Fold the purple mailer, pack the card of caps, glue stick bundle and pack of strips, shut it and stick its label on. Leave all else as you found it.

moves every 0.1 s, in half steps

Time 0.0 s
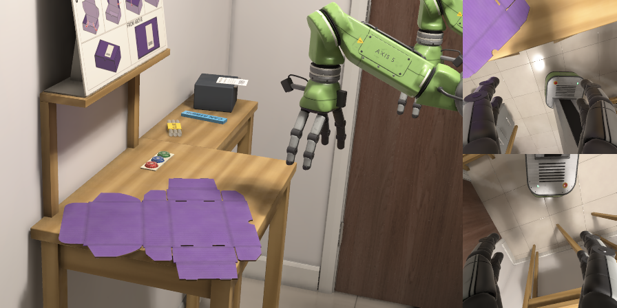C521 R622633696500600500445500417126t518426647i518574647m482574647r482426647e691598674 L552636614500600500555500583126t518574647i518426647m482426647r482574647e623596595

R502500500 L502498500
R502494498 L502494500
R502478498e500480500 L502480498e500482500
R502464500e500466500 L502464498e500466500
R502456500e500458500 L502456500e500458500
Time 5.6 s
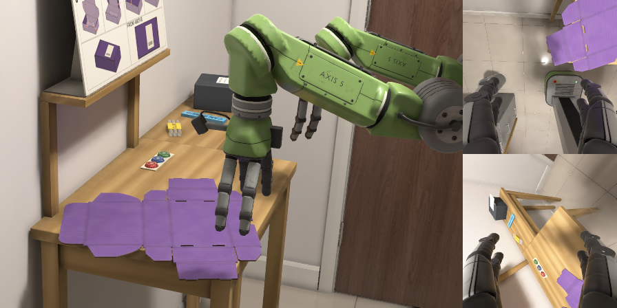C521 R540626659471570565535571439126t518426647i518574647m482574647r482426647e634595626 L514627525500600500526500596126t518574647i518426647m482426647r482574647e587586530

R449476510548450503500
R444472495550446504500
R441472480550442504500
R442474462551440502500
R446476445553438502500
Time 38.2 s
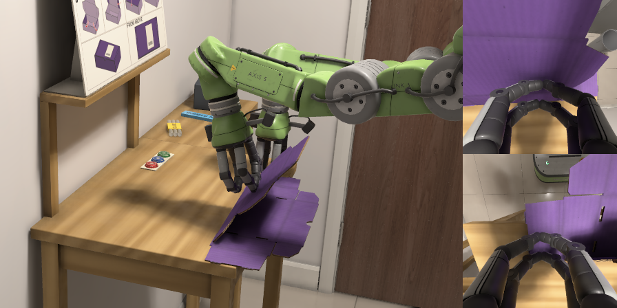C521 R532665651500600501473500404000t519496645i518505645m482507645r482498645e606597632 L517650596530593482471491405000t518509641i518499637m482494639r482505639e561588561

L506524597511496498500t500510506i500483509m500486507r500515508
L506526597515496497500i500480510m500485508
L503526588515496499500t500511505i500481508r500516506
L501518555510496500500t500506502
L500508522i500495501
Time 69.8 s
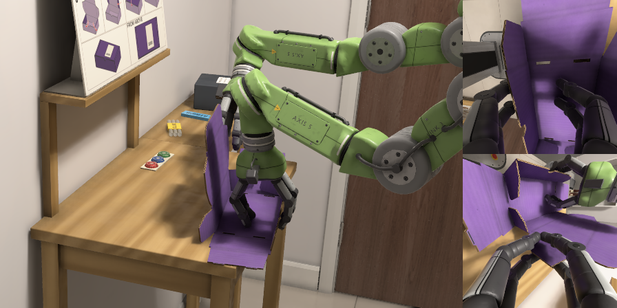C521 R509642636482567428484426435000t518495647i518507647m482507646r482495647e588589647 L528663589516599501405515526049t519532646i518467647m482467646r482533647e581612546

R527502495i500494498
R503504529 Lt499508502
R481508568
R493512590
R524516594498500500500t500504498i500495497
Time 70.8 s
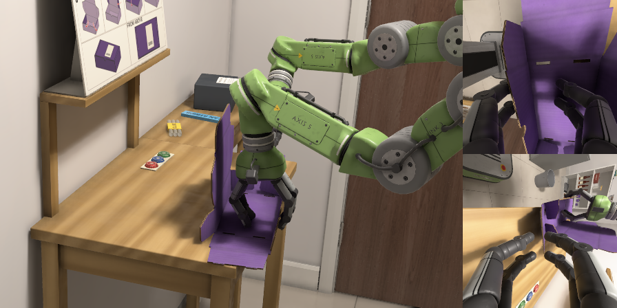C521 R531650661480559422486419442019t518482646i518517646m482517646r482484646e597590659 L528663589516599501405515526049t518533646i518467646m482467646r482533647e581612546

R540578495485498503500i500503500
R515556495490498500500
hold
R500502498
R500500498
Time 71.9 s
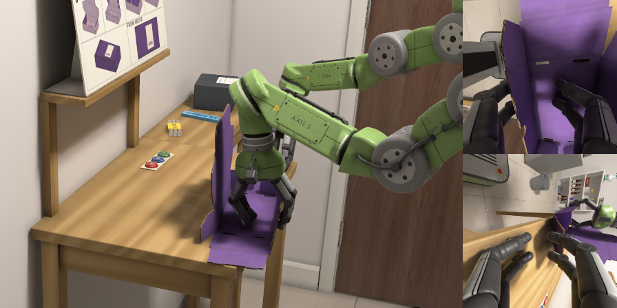C521 R537660661481553417487415448025t518480647i518520646m482520646r482480646e597595662 L527663590516599501405515526046t519530645i518469646m482472646r482526645e581612547

Lt500483496i500527492m500524492r500479493
L507520495t500494499i500515496m500511497r500496499
L501514496t500500502i500507500m500502502r500503503
Lt500505505i500502502m500496504r500506505
Lt500507505i500501502m500495503r500507504
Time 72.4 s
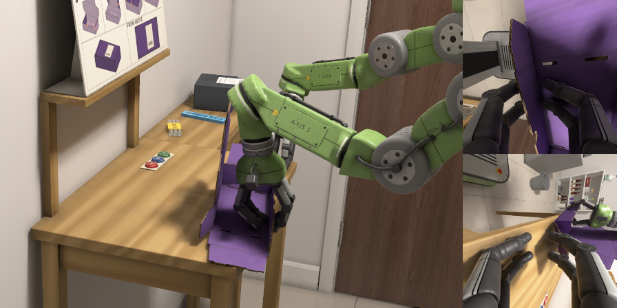C521 R537660661481553417487415448025t518480647i518520646m482520646r482480647e597595662 L528665589519598501405518526014t519511640i518481644m482487643r482511642e581612546

Lt500509505i500501501m500495502r500507503
Lt500511505i500501500m500495502r500507502
L505512497i500499500m500495502r500508502
L505516497t500511505
L505520497t500512505m500497501r500508503
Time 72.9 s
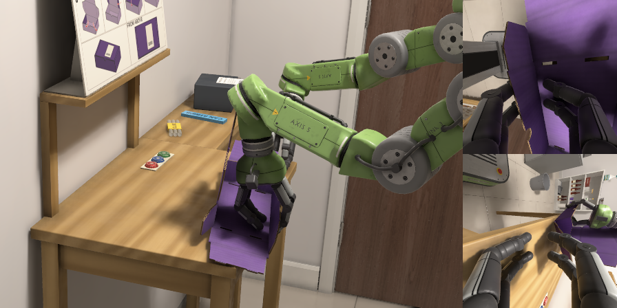C521 R537660661481553417487415448025t518480647i518520646m482520646r482480647e597595662 L528665589519598501405518526018t519511641i518477646m482480646r482513643e581612546

L505522495i500501500r500509503
Rt500497500i500504500m500504500r500496499 L505518495i500500499m500498500r500510503
L505512495t500517506i500497500m500494500r500514504
Rt500497500r500496500 L505504495t500521506i500492500m500490500r500518504
Rr500495501 L505496495t500522506i500490501m500489501r500520504
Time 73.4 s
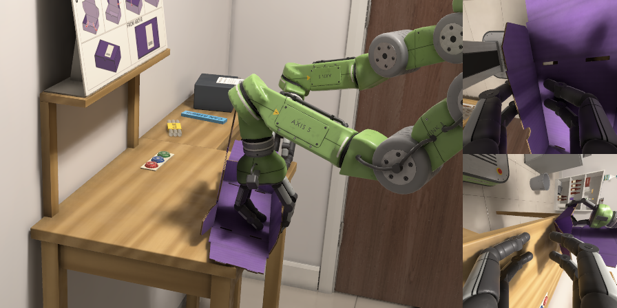C521 R537660661481553417487415448031t518477647i518523646m482524646r482480646e597595662 L529665589519598501405518526024t519514641i518474646m482474646r482516644e581612546

R494488501504498499500t500505500i500495500m500496500r500502501 L501494496t500523505i500492500m500492500r500520503
R480456506517492497500t500511500i500489500m500490500r500508501 L498496498t499522504m500495500r500518502
R470432506529488496500t500505500i500495500m500496500r500505500 L500500498t499520503r500514501
R470432496533490496500t500505500i500495500m500495500r500506500 L503500496t499517503r500511501
R475444481535494497500t500505500i500495500m500495500r500506500 L505500495t500515502
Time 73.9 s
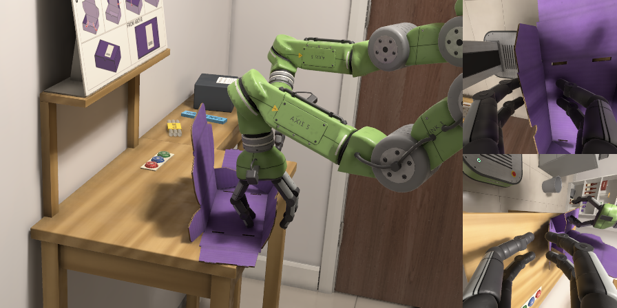C521 R532649662487568428489426433017t518484647i518517647m482518646r482484647e596590657 L529663589519598502405518526052t518534646i518466646m482466647r482539647e581611546

R480454468535496499500t500505500m500495500 L503500496t500510502r500503500
R483462460535498501500t500505500i500495500m500495500r500506500 L500500498t500496500i500508499m500508499r500490499
R484468456535500501500t500505500i500495500m500495500r500506500 L500498498t500484497i500520496m500520496r500477496
R487472463530500502500t500505500i500495500m500495500r500506500 Lt500473493i500532489m500532489r500464490
R496484479516500501500t500505500i500495500m500495500r500505500 Lt500501500i500494501m500493501r500500501
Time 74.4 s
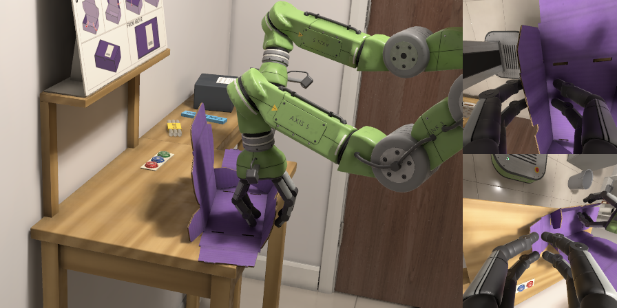C521 R527640654487587453490452413001t518492647i518509647m482510647r482493647e601590644 L529662589520598502405519526024t518523644i518483643m482483643r482522644e581611546

Rt500504500i500495500m500495500 Li500483504r500512503
Rt500501500i500498500m500497500 Li500476506r500519505
Rt500505498i500493497m500494498r500507497 L502498500i500489502r500509501
Rr500507497 Li500497500r500503500
Ri500493497m500494497
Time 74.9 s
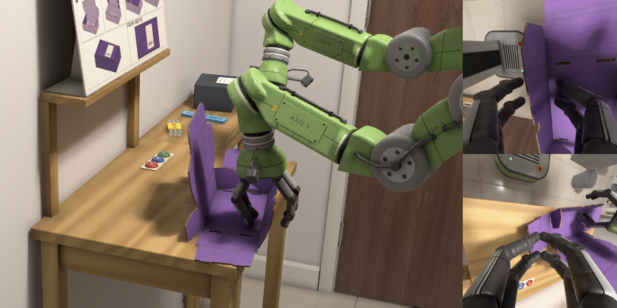C521 R527640653487588455490453412000t518495647i518507647m482508647r482495647e602590643 L529662589520598502405519526052t518533646i518466647m482467646r482534647e581611546

R503496496
R505496497
hold
hold
Rt500504498m500495498r500506497
R501500496i500494497 Li500501500m500501500r500499500
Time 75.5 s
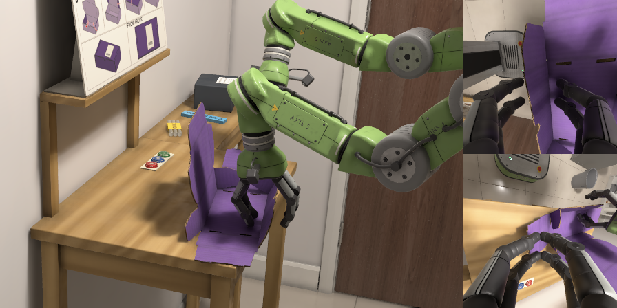C521 R527639653487588454490453412000t518495647i518507647m482507647r482495647e602590643 L529662589520598502405519526051t518533646i518466647m482466646r482534647e581611546

R486498465509500498500 L502498498500498500500
R468498422521498498500 L504498499500494500500
R463500397527498497500t500503498r500505497 L504500499502492498500
R470504390527500497500i500495498 L502500498502492498500
R481508390525500497500m500496498e495514454 L502500498500492498500e498498500
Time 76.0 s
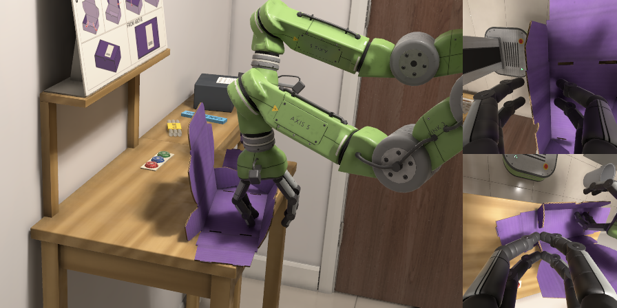C521 R520640634490595470490469405000t518494646i518507647m482507647r482495647e601591634 L529662589520598504404519522051t518533646i518467647m482467647r482533647e581611546

R492518395523502496500 L504498501500492500500
R499542412519502498500r500505498 L506498503502492500500
R505568434515500499500 L506498503502492498500
R510588461508500500500 L504500501500492498500
R513598484504500501500 L504500501500494498500
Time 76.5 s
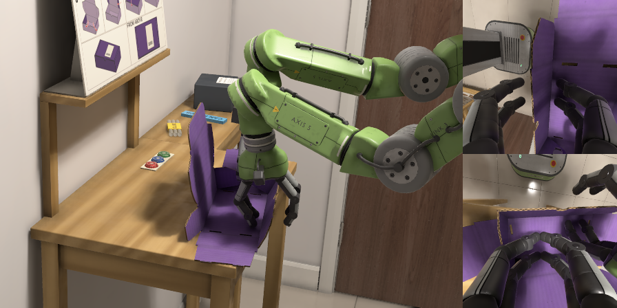C521 R520654614492599487488486402000t518494646i518507647m482507646r482495646e602597625 L530662590521598506403520514051t518533646i518467647m482467647r482533647e582611545

R524570494502504502500 L513500498
R533528496500508502500t500503499i500496498 L525498495500506500500
R540502495500510502500 L533498490500510502500
R544498494500510500500 L534498490500510500500
R542500494500510500500t500502498r500504498 L533498490500510500500
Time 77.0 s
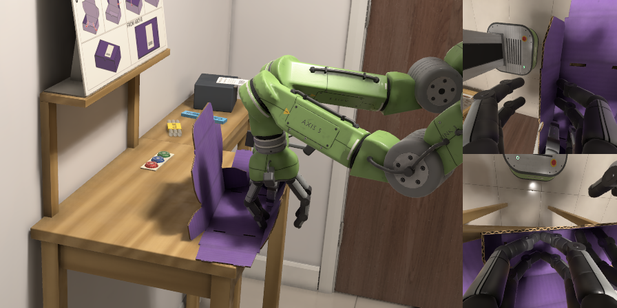C521 R528663612491599488482486403000t518494647i518507647m482507646r482495646e611601625 L536662588521598505404520518051t518534646i518467647m482467647r482533647e586612543

R536500495500510500500 L528498491502510500500
R506500503501506504500 L506498499503508507500
R469502510502502509500m500497498 L480494508506502513500
R448500514504502511500 L463492513507500518500
R444500516506500513500 L459492512506500520500
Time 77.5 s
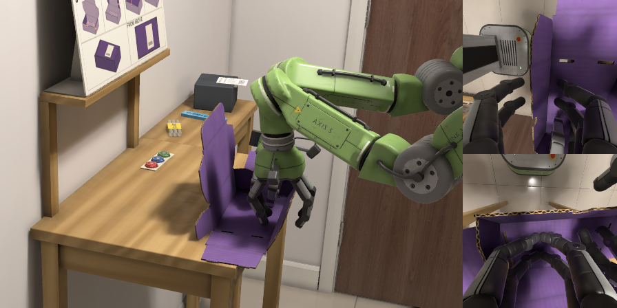C521 R526663614485598490478487403000t518494646i518507646m482508646r482495646e612602625 L535661589513599507404511524051t518534646i518467647m482467647r482533647e589613542

R463508511504500509500 L474494509506500513500
R489516504t500504498i500493497m500493497r500507496 L491496502503500507500
R504526501t500514493i500478488m500479488r500522487
R506536501t500523487i500466477m500466478r500533477
R506538501t500525485i500463474m500464475r500536474
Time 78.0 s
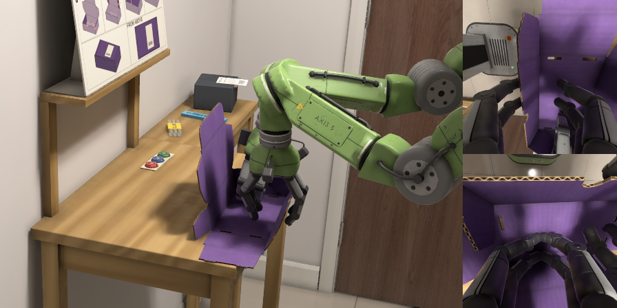C521 R520664615480598492478487403000t518497644i518507645m482506645r482497645e609602625 L531660590506599510403504524051t518534646i518467647m482467647r482533647e589614542

R506538501i500463475
Rt500523486m500465476
R506536501502500500500i500463476
hold
Rt500524487i500462476m500464476r500536475
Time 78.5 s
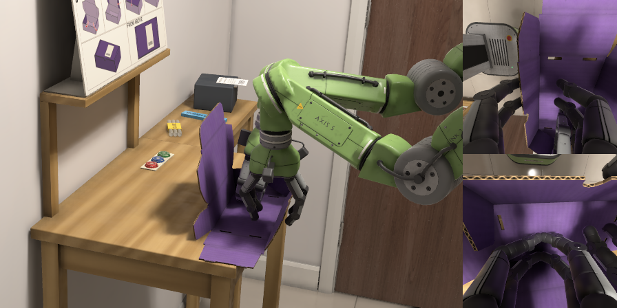C521 R520664615481598491479487403000t518498643i518507645m482506645r482497645e608602625 L531660590506599510403504524051t518534646i518467647m482467647r482533647e589614542

hold
hold
R506538501t500523486r500536474 L493504503
Ri500461475 L491504502
hold
hold
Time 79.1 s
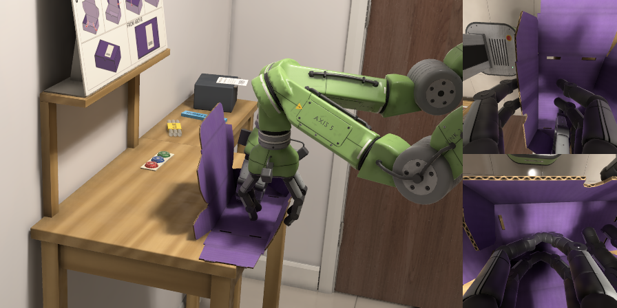C521 R520664615481598491479487403000t518499644i518508645m482506645r482497646e608602625 L531660590506599510403504524051t518534646i518467647m482467647r482533647e588614542

L475496503499498496500
L456496508496498489500
L464510507491498482500
L485528501488500477500
L496528499491502484500
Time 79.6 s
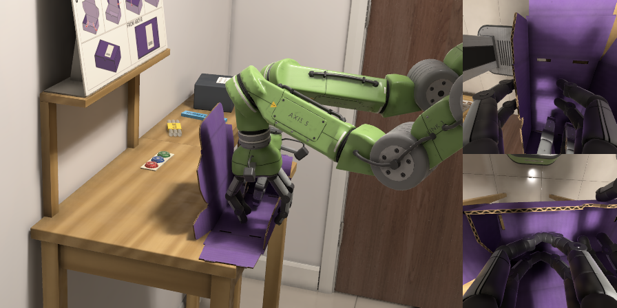C521 R520664615481598491479487403000t518499644i518508645m482506645r482497646e608602625 L526662591519598505404517522052t518534646i518466647m482465647r482533647e578610547

L496520499i500502500m500503500
L500522500t500501501
L500526498m500504500
Lt500503502i500504500m500505500
Lm500506499
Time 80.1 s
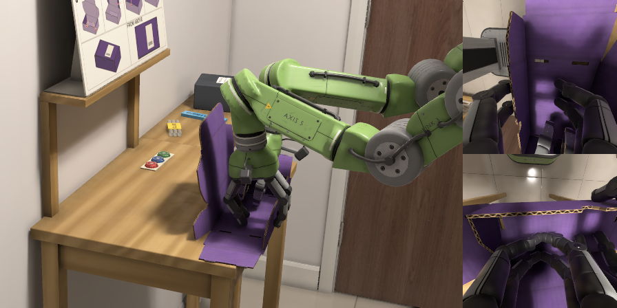C521 R520664615480598491479487403000t518499644i518507645m482506645r482497646e608602625 L525663591518598503404517523049t518530645i518464647m482464647r482533647e577610548

Lt500505502i500505499
Lt500506503i500506499m500507499
hold
Lt501507503i500506499m500507499
L502526498t501508503
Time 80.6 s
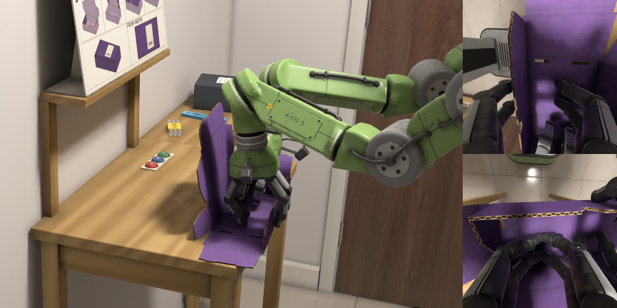C521 R520664615480598491479487403000t518499644i518507645m482506645r482497646e608602625 L525663591518598503404516523049t518530646i518465647m482465647r482533647e577610548

Li500506499m500507499
L503524496t500509503i500507499
Lt500510503m500508499
hold
Lt500510503
Lt500510503i500507499
Lt500511502
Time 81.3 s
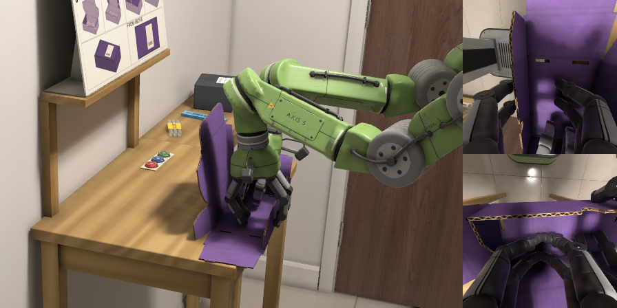C521 R520664615480598491479487403000t518499644i518507645m482506645r482497646e608602625 L525663591517599502404516523048t519531646i518467647m482467647r482533647e578610548

R506518501500500498500t500521487i500464477m500466477r500534476 L500526498500498490500
R506476501t500510495i500477489m500479489r500520488 Lt500512502m500507499
R505432505494498497500t500497500i500495498m500497498r500501498 Lm500508499
R502398511487496495500t500491502i500504501m500505501r500492501 L503522496
R507406528479496494500m500505501 Lt499514503
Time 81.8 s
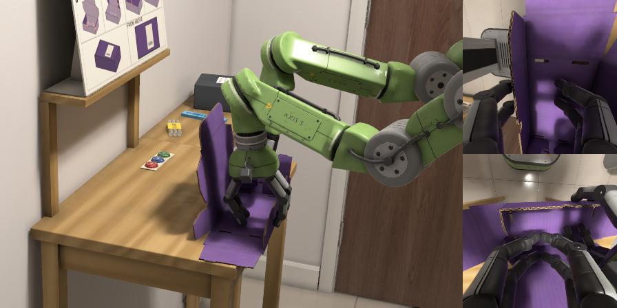C521 R522649617483597484480481404000t518492646i518508646m482508646r482492646e609598626 L525663591518598502404517523049t519530646i518466647m482466647r482533647e577610548

R512430553470496496500 Lt499515503i500509499
R516458572464496497500 Lm500509499
R521480581462496499500
R520494587461498501500 Lt500515503i500509498m500510498
R517504589461498501500
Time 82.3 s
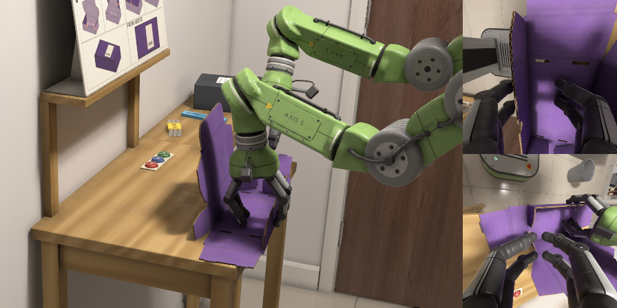C521 R528640636484587453482450415006t518489647i518511647m482511647r482489647e608593635 L525663591518598502404517522048t518531646i518466647m482466647r482533647e577610548

R515512591463498501500 Lt500515503
R512518594465498503500
R493522586467498504500t500505500i500495500m500495500r500505500
R458520569471500503500
R424514544479500502500t500505500i500494500m500495500r500505500
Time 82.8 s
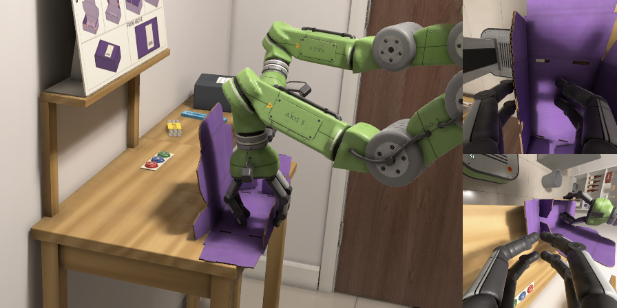C521 R524644657483567427485425435000t518493647i518508647m482508647r482492647e596589653 L525663591518598502404517522048t519531646i518467647m482467646r482533647e578610548

R402504510t500502499i500496498m500496498r500504498
R397498476t500511495i500484492m500485492r500516492
R404494451506502499500t500516492i500478488m500478488r500522488
R422494428t500508496i500489495m500489495r500511495 Lt499515503
R451496407506502499500t500503499i500495498m500496499r500504499 Lm500509499
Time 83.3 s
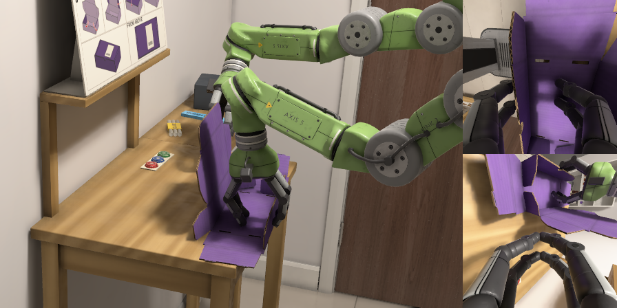C521 R502642647484566427485425436000t518495646i518506646m482506646r482494646e577583658 L525663591518598502404517522048t519531646i518467647m482467646r482533647e578610548

R483498411t500502499i500496499m500497499
R511498445i500496498r500504498
R525500478t500502498r500504498
R531502490
R530504492i500496498
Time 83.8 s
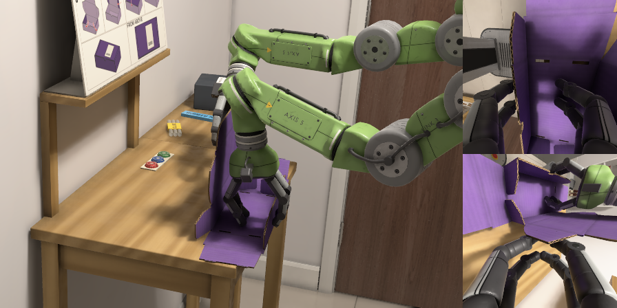C521 R507642637483567428484426435000t518493646i518506646m482506646r482494646e584588649 L525663591518598502404517522048t518531646i518467647m482467647r482533647e577610548

R531504490t500506497i500492496m500492496r500508496
R517504507t500513494i500482490m500482490r500518490
R489508545i500482491 L503524494
R483512578t500515493i500478489m500479489r500521489
R502516594498500500500t500516492i500476487m500476487r500524487
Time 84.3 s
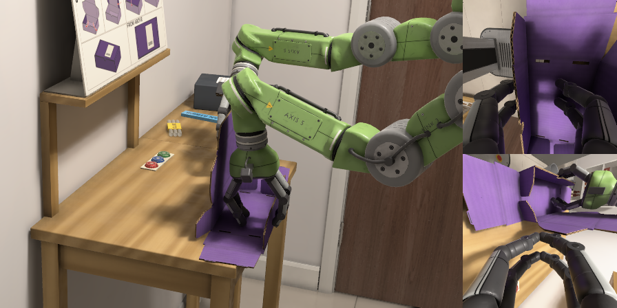C521 R508643647483567427485425435000t518495646i518505646m482505645r482495645e584587653 L525663591517598502404517522048t518531646i518467647m482468647r482533647e577610548

R535518590496500501500t500514493i500479488m500479489r500521489 Lm500508498
R566518570493500503500t500504497i500491494m500492495r500509495 Lm500508498
R587522547491500502500t500491500i500508500m500508500r500492500 L503522494m500508498
R595526525487500502500t500486501i500515501m500515501r500485501e560526504 L503520494
R584542510485500503500e549530501
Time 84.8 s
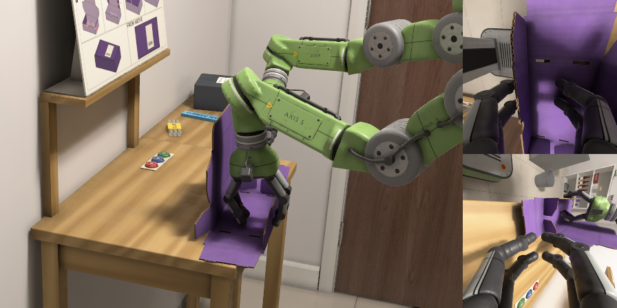C521 R529649662481559422486419442013t518485646i518513646m482514646r482486646e592589661 L525663591518598502404517522048t518532646i518468647m482468646r482533647e577610548

R557572501485500503500e522534512 Lt499514502e494498499
R527574495487498502500e500528518 Le494496499
R507542495r500499500 L501522496t499513502i500507499m500507499
Lm500506499
L503522494i500507499
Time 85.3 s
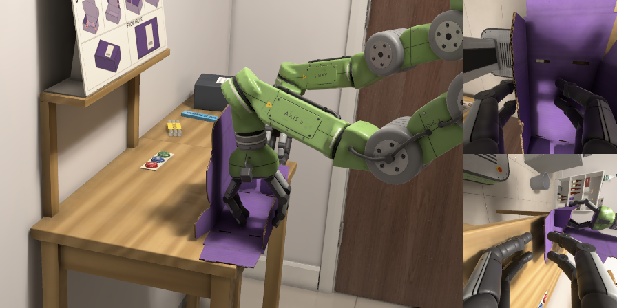C521 R535660662481553417488415448024t518480647i518520647m482520647r482480647e595595663 L525663591518598502404517522048t518532646i518467647m482468647r482533647e577609548

hold
Lt500513503
hold
R494502499 Li500506499
R494502499
R496502499 Lt500512503m500506499
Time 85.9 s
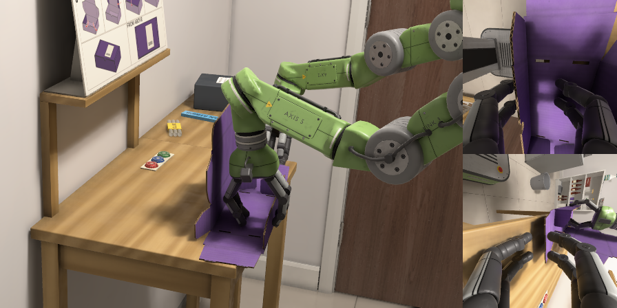C521 R534660662481553418488415448024t518480647i518520647m482520647r482480647e594595663 L525663591518598502404517522048t518532646i518467647m482468647r482533647e577609548

Li500506498
hold
hold
R493500484507500497500t500498500i500502500m500502500r500497500 Lm500506499
R487498463517498495500
R484498446517498495500t500498500 Lm500506499
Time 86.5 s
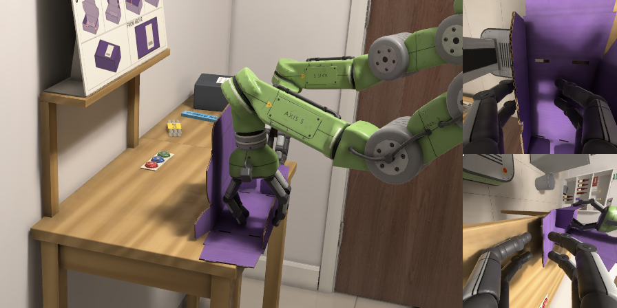C521 R533660657483560422487420441027t518479647i518521647m482522647r482478647e596596659 L525663591518598502404517522048t519531646i518467646m482467647r482533647e578609548

R483498442509498498500r500499500
R486488455 Lt499513502
R491472474 Li500507499
R493458484
R492452480
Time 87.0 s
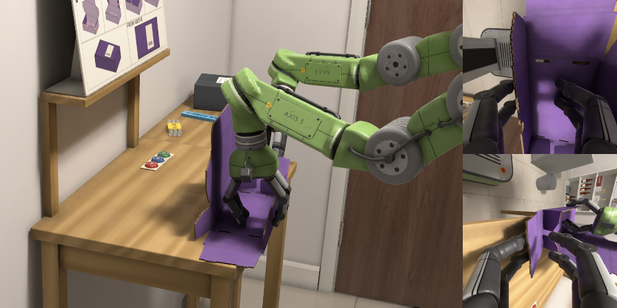C521 R530653648483562423486422440028t518478647i518522647m482522647r482478647e599596651 L525663591518598502404517522048t518531646i518467646m482467647r482533647e577609548

R491450472 Lm500505499
R489452463
R487454453 Lt499512503
R486460446
R485470442 Li500506500
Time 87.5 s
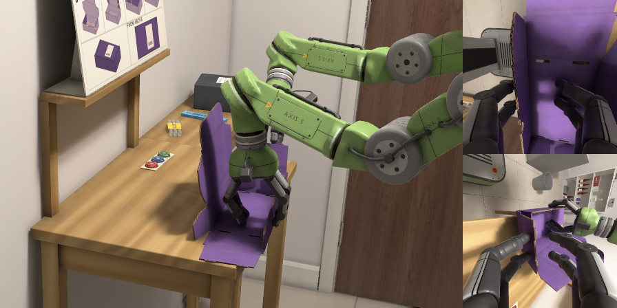C521 R528641637483562423486422439029t518477647i518522647m482522647r482477647e602593645 L525663591518598502404517522048t518531646i518467646m482467647r482533647e577609548

R483478440
R492494476
R506514534
R512530563r500501500 Lt500512503i500506499
R512542563t501501500i500499500m500499500
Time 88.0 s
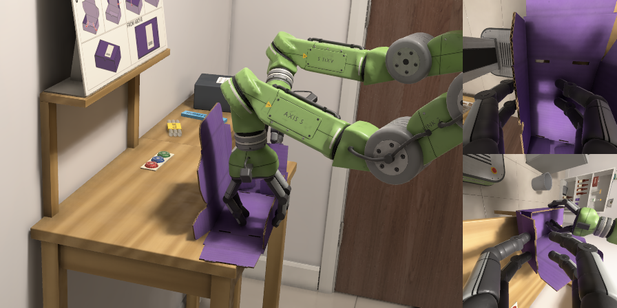C521 R529643640483561423487421440028t518478647i518522647m482522647r482478647e602593645 L525663591518598502404517522048t518531646i518467647m482467647r482533647e577609548

R507532569i500494500m500495500r500505500
R500510586r500505500
R472494580504500501500i500494500m500495500r500505500
R436490555506500499500t499500500i500494500m500495500r500505500
R410492521509500498500i500494500m500495500r500505500
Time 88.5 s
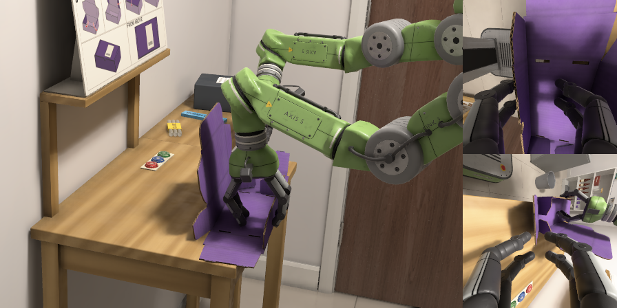C521 R521645658484562423487422439020t519479647i518514647m482516647r482484647e591589658 L525663591518598502404517522048t518531646i518467647m482467647r482533647e577609548

R398492492509502498500i500494500m500495500r500505500 Li500506498
R399492464509502498500i500494500m500495500r500505500
R409490444508502500500i500494500m500495500r500505500 Lm500505499
R433492424i500494500m500495500r500505500
R461494405504502501500m500494500r500505500
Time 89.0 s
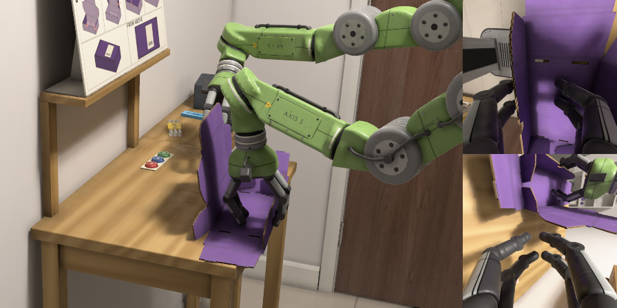C521 R500643646485566427486425435011t518479647i518506647m482508647r482491647e575583657 L524663591518598502404517522048t518530646i518466646m482466646r482533647e577609548

R494496417m500495500r500506500
R517498454t500508498i500490495m500490496r500510496 Lt500514502
R530500483500500500500t500519493i500476485m500476486r500524486
R532500492t500504500i500501500m500498499r500502499 Li500507499
R530502492t500501501
